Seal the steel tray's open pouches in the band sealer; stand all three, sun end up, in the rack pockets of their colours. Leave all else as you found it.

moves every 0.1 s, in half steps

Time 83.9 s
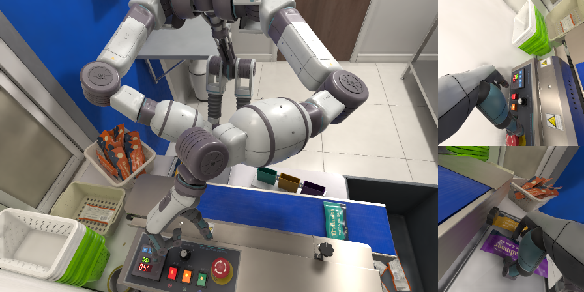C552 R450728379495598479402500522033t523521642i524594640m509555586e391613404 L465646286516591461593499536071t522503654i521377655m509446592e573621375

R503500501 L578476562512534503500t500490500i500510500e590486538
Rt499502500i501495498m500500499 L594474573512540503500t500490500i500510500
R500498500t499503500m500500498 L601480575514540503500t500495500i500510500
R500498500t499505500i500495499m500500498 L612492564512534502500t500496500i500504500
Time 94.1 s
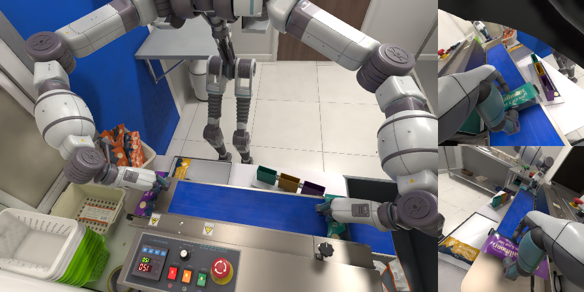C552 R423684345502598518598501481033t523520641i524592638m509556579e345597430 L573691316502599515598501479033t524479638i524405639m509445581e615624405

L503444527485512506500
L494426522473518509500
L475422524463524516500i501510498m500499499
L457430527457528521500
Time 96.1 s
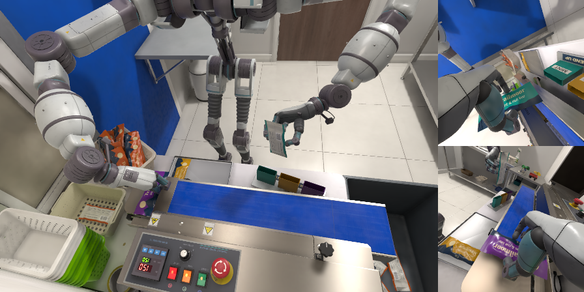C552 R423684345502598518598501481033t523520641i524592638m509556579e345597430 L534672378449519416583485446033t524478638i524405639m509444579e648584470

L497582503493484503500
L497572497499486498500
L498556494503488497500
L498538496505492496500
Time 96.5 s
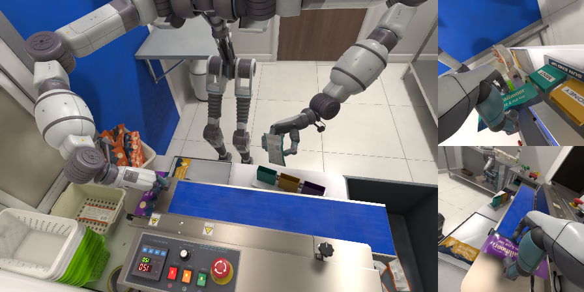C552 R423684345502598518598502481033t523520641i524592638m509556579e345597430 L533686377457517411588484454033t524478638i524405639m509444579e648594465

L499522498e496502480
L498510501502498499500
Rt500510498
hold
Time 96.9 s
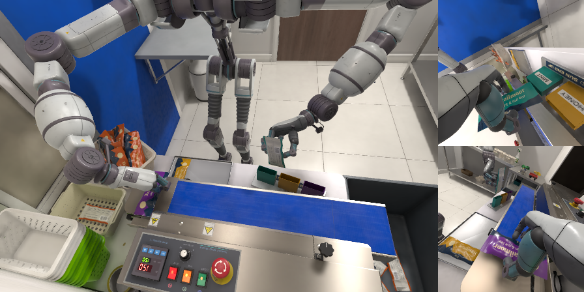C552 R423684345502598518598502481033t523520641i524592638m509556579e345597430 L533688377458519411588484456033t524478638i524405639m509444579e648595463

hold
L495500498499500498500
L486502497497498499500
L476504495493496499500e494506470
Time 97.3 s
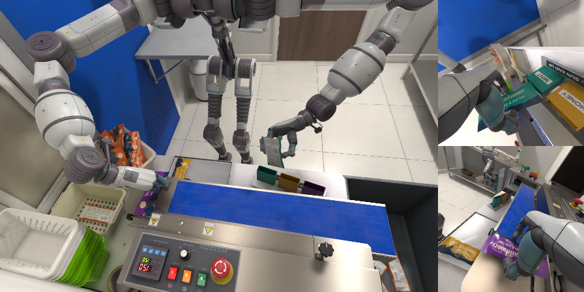C552 R423684345502598518598502481033t523520641i524592638m509556579e345597430 L531688376459518410588483457033t524478638i524405639m509444579e647596462

L471504493489494500500e489508455
L470508495491496499500
L475510498494496500500
L482512499496498500500
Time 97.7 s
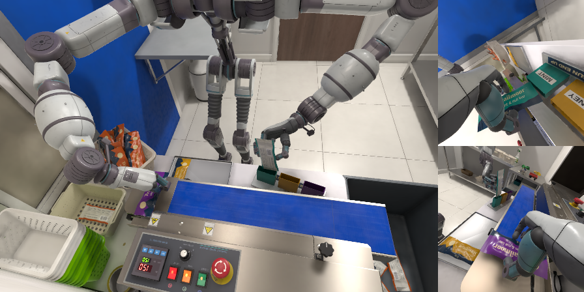C552 R423684345502598518598502481033t523520641i524592638m509556579e345597430 L526689375462512408590480461033t524478638i524405639m509444579e645598453

L486516502
L487516505
L485512506
L488512503503500503500
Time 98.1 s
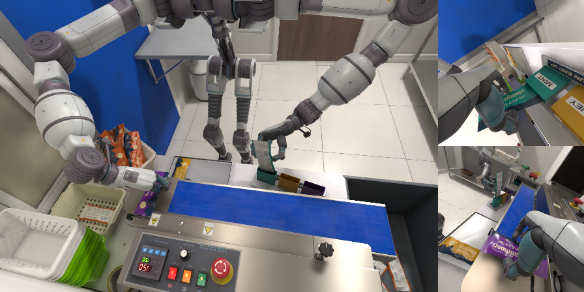C552 R423684345502598518598502481033t523520641i524592638m509556579e345597430 L523692376462512408590480461034t523479638i524405639m509444579e644599447

L494514500507500506500
L503518497510500509500
L509522492514502513500
L512528488514502513500
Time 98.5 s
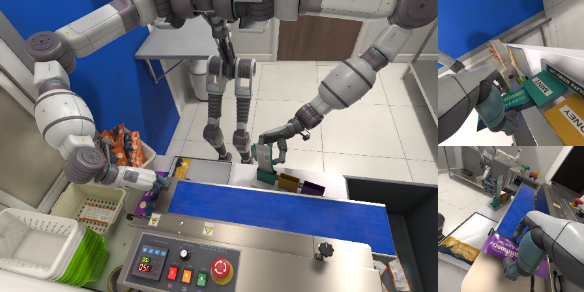C552 R423684345502598518598502481033t523520641i524592638m509556579e345597430 L524697375461516410591490459034t523479639i524406639m509444579e642600444

L512536488514500512500
L511540491509500507500
L508538494504500505500
L505528496
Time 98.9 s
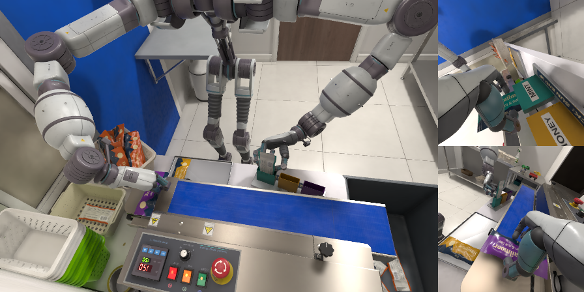C552 R423684345502598518598502481033t523520641i524592638m509556579e345597430 L526705373459519411591497458034t524479639i524406640m509444579e640603438

L502518499e492512492
L500508500e501506502
hold
hold
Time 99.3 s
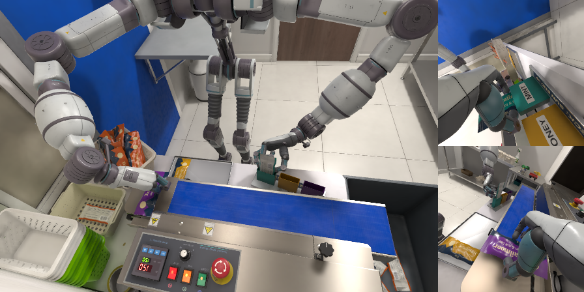C552 R423684345502598518598501481033t523520641i524592638m509556579e345597430 L526707373460519411591497458034t524479639i524406640m509444579e639604436

hold
hold
hold
L502500504t499495499i501505499
L502498506t501500500i500501500
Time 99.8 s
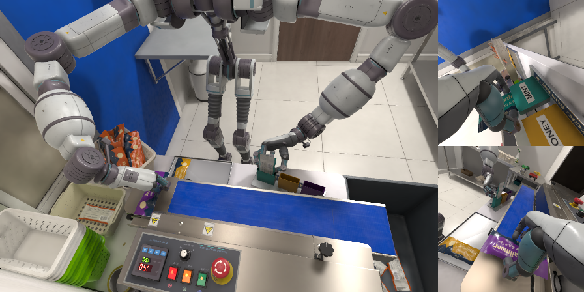C552 R423684345502598518598501481033t523520641i524592638m509556579e345597430 L526706373460519411591497458034t524479639i524406640m509444579e639604437

L505498507t500501501i500499501
L505498507t499501502i499499502
L503498507t499501503i499498503
L504498509t498504507i499497507m500501505
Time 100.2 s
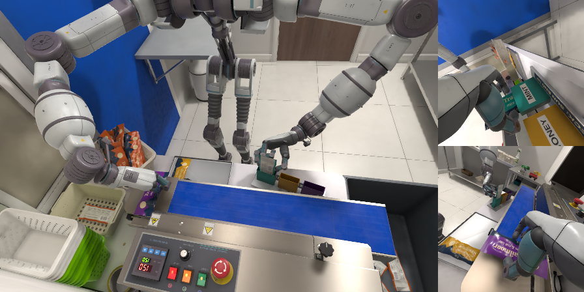C552 R423684345502598518598501481033t523520641i524592638m509556579e345597430 L527706375460519411591497458036t524480641i523404642m509444579e640604438

L505500513t498506510i498493511m500500507
L507498517t498507510i499493510m500500507
L512496528t500505507m500500507
L518490538t502501503i500498503m500501506
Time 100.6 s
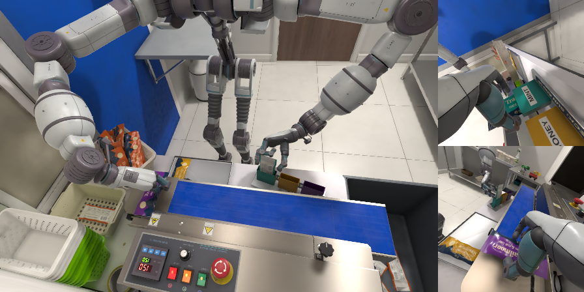C552 R423684345502598518598501481033t523520641i524592638m509556579e345597430 L528705378460519410591497459048t522488652i521396654m509444588e641602440

L521482545t502500501i500499501m500501505
L521472545t501501500
L516474537t498502500
L510482524
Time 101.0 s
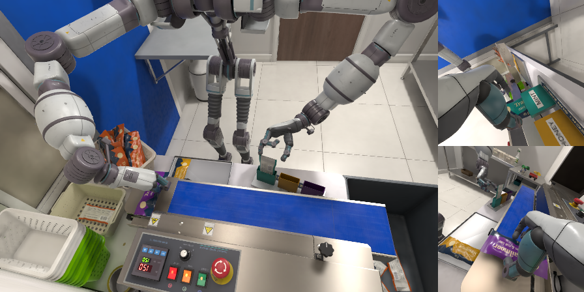C552 R423684345502598518598501481033t523520641i524592638m509556579e345597430 L532701388460520410591497459048t523489653i521395655m509445592e644597449

L505490511
hold
hold
hold
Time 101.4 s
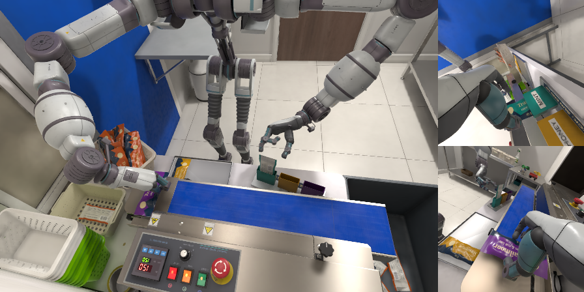C552 R423684345502598518598501481033t523520641i524592638m509556579e345597430 L533699389460519411591497459049t522489653i521395655m509445593e645596451

hold
Lt500502500i500497500
Lt500508501i500490501
Lt500517500i500486500
Lt500518499i500481498
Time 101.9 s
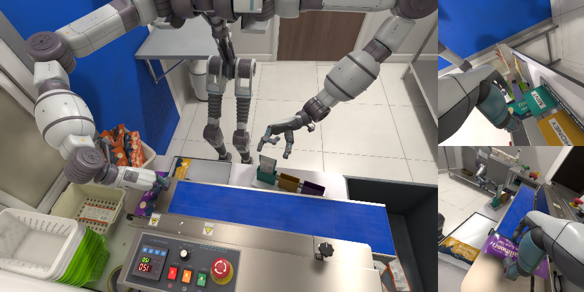C552 R423684345502598518598501481033t523520641i524592638m509556579e345597430 L533699389460519411591497458062t521498654i521385655m509445593e645596451

Lt500516498
Li500491498
hold
hold
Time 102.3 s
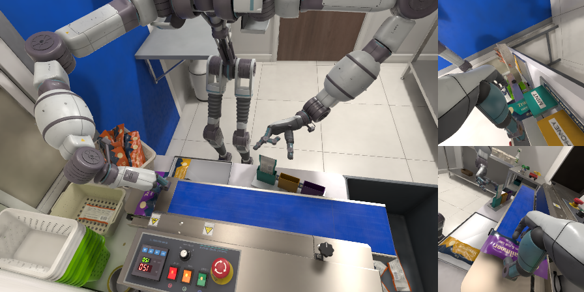C552 R423684345502598518598501481033t523520641i524592638m509556579e345597430 L533699389460519411591497459085t521513652i521370653m509445593e645596451

L500486500502508499500t500494501i501501500
L501468497504518498500t500491501i500504501
L505448496506530498500t500488501i500507502
L507436495507538497500t500489500i500509501
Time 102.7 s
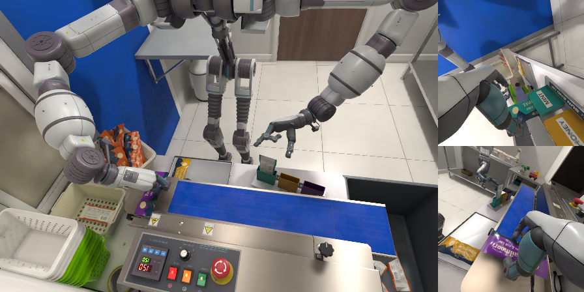C552 R423684345502598518598501481033t523520641i524592638m509556579e345597430 L533693389449522416585498448074t522504653i521374654m509445593e646591456

L504428490509540496500t500489500i500511501
L499422477510542493500t500489500i500510500
L490420461514540492500t500489500i500510500
L474420433516530487500t500489500i500510500
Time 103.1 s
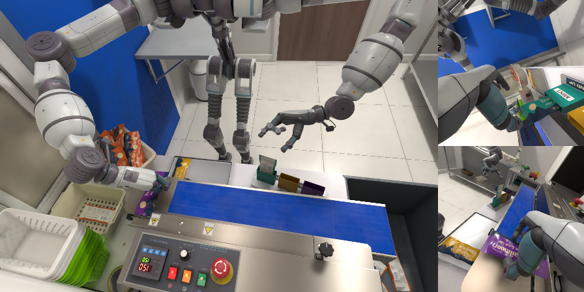C552 R423684345502598518598502481033t523520641i524592638m509556579e345597430 L532678385429530436567499425053t522490653i522388655m509445593e646582459

L458422407519520483500t500489500i500511500
L449424389520512481500t500489500i500511500
L448426381521508478500t500491500i500511500
L444426378521506478500t499492500i500511500
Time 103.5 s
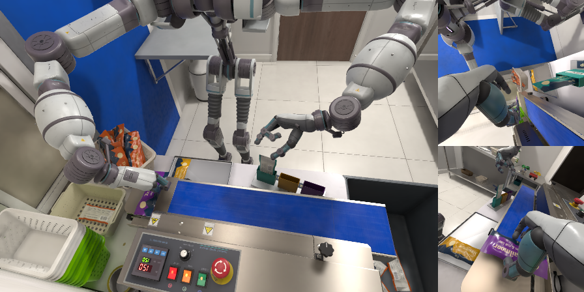C552 R423684345502598518598502481033t523520641i524592638m509556579e345597430 L522663364428549451557502418033t522477653i522402655m509445593e643590445

L444428378521504478500t500492500i501511500
L440432380519500479500t500502500i500501500
L436438384519494479500t501496499i501506499m500500499e424568376
L424450391520480481500t500501500i500502500m499500500e421544386
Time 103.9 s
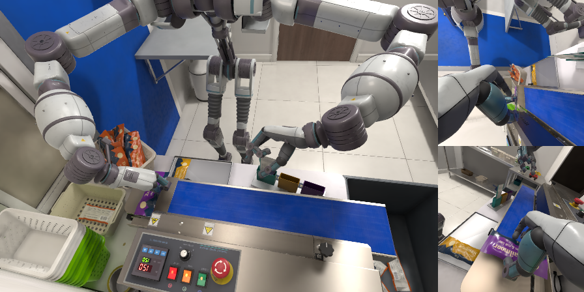C552 R423684345502598518598502481033t523520641i524592638m509556579e346597430 L511649339437566460557505418025t522474653i522410655m509445592e631607420

L413462398519466483500t500497500i501504500e422524398
L407474403518456486500t499500500i499500500m500500501e422514409
L403476404516450487500t500491498i501509498m500500498e420502414
L401480405516448487500t500500501i500501500m500500501e414490415
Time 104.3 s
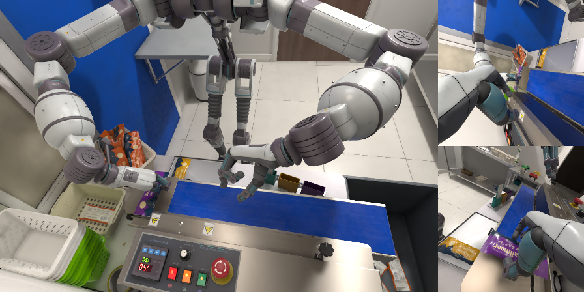C552 R423684345502598518598502481033t523520641i524592638m509556579e345597430 L493643316458579455578507438019t521470653i523415654m508446592e613611399

L400482403516448487500t500500501m500500501
L400482403516448487500t501494499i501506499m500500499
L401484405514448487500t500499500i500499501m500500501
L409492413512448488500t500501500m500500501
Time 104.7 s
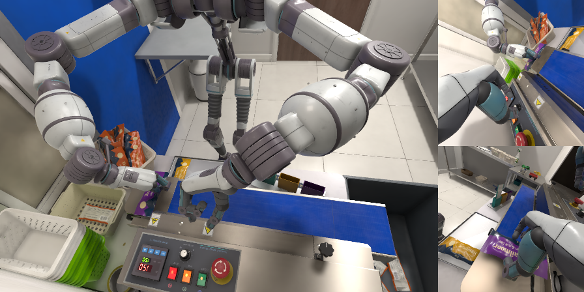C552 R423684345502598518598502481033t523520641i524592638m509556579e345597430 L473639295483588455596504472013t522466652i523419654m508446592e591606381

L422502424511452491500i499496501
L447522451506460493500
L472542475503468497500
L492544491499478498500
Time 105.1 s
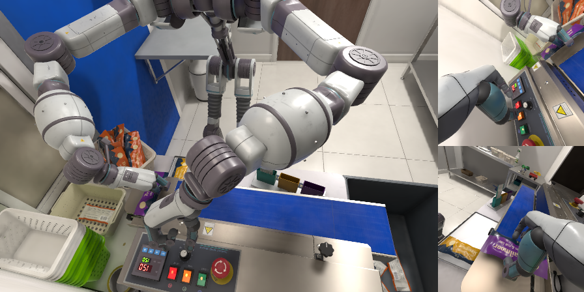C552 R423685345502598518598501481033t523520641i524592638m509556579e345597430 L462643284501591459600500502018t521469653i523415655m508446593e575603373

L501532497498488501500e503500501
L503518501
hold
hold
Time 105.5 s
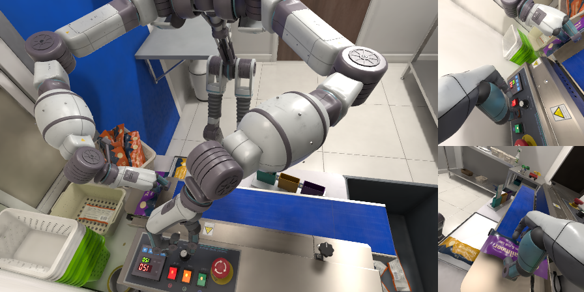C552 R423684345502598518598502481033t523520641i524592638m509556579e346597430 L462647283503591458600500507019t521469653i523415655m508446593e576603373

L499502503
L501502502
R503502497 L501512502
R508508492499500503500 L503522501
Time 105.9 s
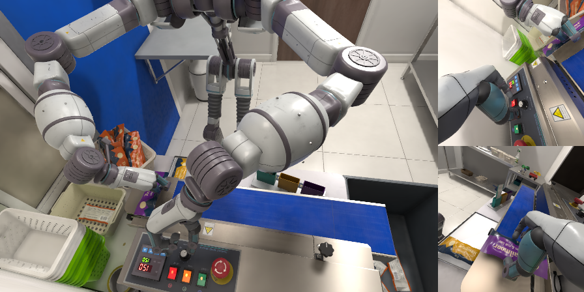C552 R423684345502598518598501481033t523520641i524592638m509556579e346597430 L462648284503591458600500507019t521469653i523415655m508446593e576604373

R513516486498500505500 L503536501499500498500
R516520482497498508500 L502542499
R517524480497498508500 L502536499
R517524480497500508500 L502522499
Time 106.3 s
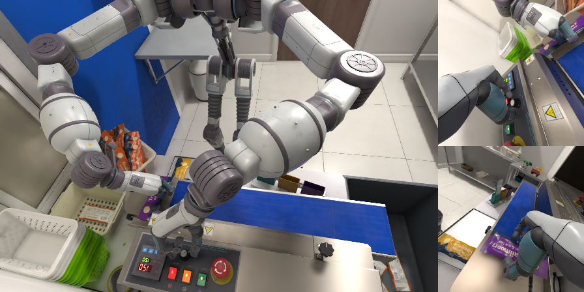C552 R426689341497599516598506482033t523520641i524592638m509556579e350597426 L462655284504591458600499507019t521469653i523415655m508446593e576607373

R515522485498500505500 L501508502
R511520489
R506518493
R505516496498500501500
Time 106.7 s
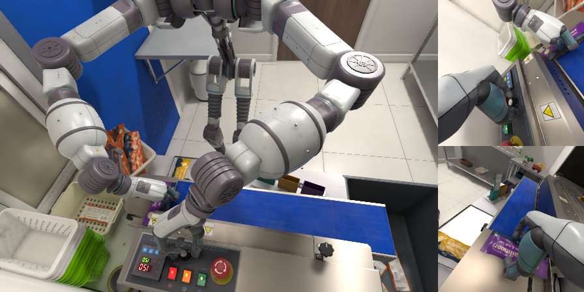C552 R429693339495599516598508482033t523520641i524592638m509556579e354599423 L463656284504591458600499507019t521469653i523415655m508446593e576607374

R503514497
R501510497
hold
hold
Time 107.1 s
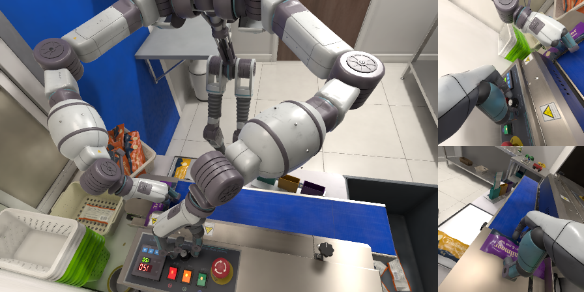C552 R429694338494599515598509482034t523520641i524592638m509556579e355600422 L463656284504591458600499507019t521469653i523415655m508446593e576607374

hold
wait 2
L498502496
hold
hold
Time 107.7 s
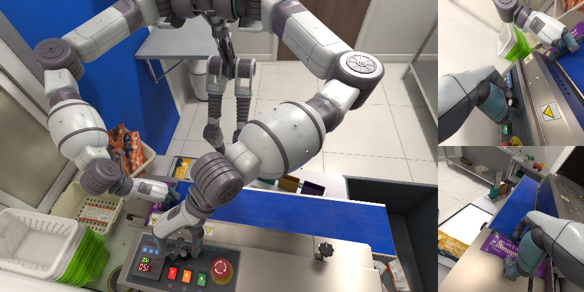C552 R429694338494599515598509482034t523520641i524592638m509556579e355600422 L462657284504591458600499507019t521469653i523415655m508446593e576607373

hold
R500506500 L499498498t500498500i500502500
R500504500 L499498498501498502500t500494500i501505500
hold
R501504502 Li501505500
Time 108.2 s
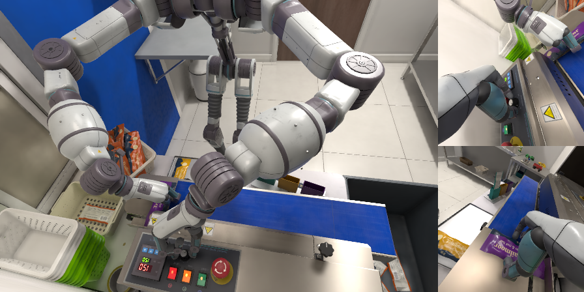C552 R429694338494599515598509482034t523520641i524592638m509556579e354600422 L462656284503591458600500508011t522464653i524419655m508446593e576608373

R501504502500502500500 Lt500496500i500505500
R501504502 Li500505500
R501504502499502498500 Lt500496500i500505500
Rt502510498i501493498 Lt499500500i500501500
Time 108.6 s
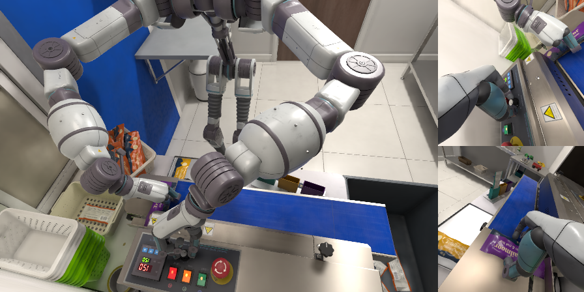C552 R429694338494599515598509481034t522520641i524592638m509556579e354599423 L462656284503591458600500508007t522462653i523423655m508446593e576607373

Lt500493498i501508497m500500498
L502500499500504500500t501485495i502516494m500501496
L502500499500518500500t502479493i503520492
L504500500500534500500i503519493m500500496
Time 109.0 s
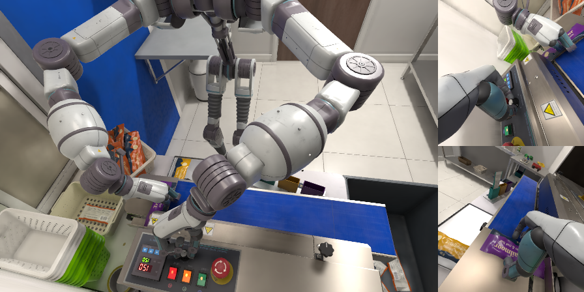C552 R429694338494599515598508481034t523520641i524592638m509556579e354599423 L462656284500591458600500499004t522460653i524425654m509446590e576608374

L504498500500542500500i504520493m500500496
L504498500500542500500m500500496
L504500500500542500500m500500496
L504500500500542500500
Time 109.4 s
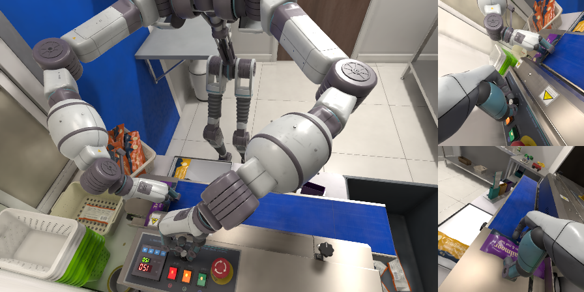C552 R429694338494599515598508481034t523520641i524592638m509556579e354599423 L463656283486590460595501469004t522459652i525424655m509446584e573611373

L504500500500544500500t501482494m500500496
L504500500501544497500
L504500500501542497500m500500496
L504500500499542498500
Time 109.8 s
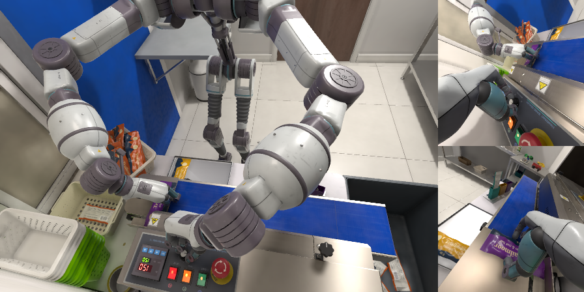C552 R429694338494599515598508481034t523520641i524592638m509556579e354599423 L463656283474590466581501441004t522460653i525425655m509446580e565613370

L504500500499542498500i502520493m500499498
L504500500499540498500
L504498500501526497500
L503498501
